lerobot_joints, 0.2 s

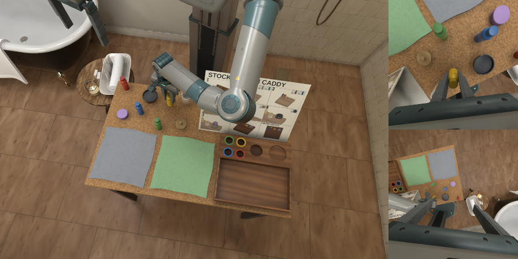R joints 110 38 -87 116 -69 96 -100, 500 -156 1301, 0 0 -100, 0 -100 0, 128. L joints 66 18 -110 119 57 -79 108, 377 25 867, 0 0 -100, 0 -100 0, 29. Torso joints 870. Base. Camera 824 390 1858, -34 -17 -92, -49 87 2
{"right_j1.pos": 110.4, "right_j2.pos": 37.9, "right_j3.pos": -87.2, "right_j4.pos": 116.1, "right_j5.pos": -68.8, "right_j6.pos": 96.5, "right_j7.pos": -100.1, "right_grip.pos": 100, "left_j1.pos": 66.5, "left_j2.pos": 18.4, "left_j3.pos": -109.7, "left_j4.pos": 118.9, "left_j5.pos": 56.6, "left_j6.pos": -79.0, "left_j7.pos": 107.9, "left_grip.pos": 22, "t1.pos": 870.3, "forward.pos": 0.0, "left.pos": 0.0, "turn_left.pos": 0.0}

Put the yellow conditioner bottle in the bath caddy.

{"right_j1.pos": 110.5, "right_j2.pos": 37.8, "right_j3.pos": -87.2, "right_j4.pos": 116.1, "right_j5.pos": -68.7, "right_j6.pos": 96.5, "right_j7.pos": -100.1, "right_grip.pos": 100, "left_j1.pos": 71.7, "left_j2.pos": 25.0, "left_j3.pos": -108.3, "left_j4.pos": 124.4, "left_j5.pos": 61.1, "left_j6.pos": -79.2, "left_j7.pos": 105.0, "left_grip.pos": 14, "t1.pos": 870.1, "forward.pos": 0.0, "left.pos": 0.0, "turn_left.pos": 0.0}
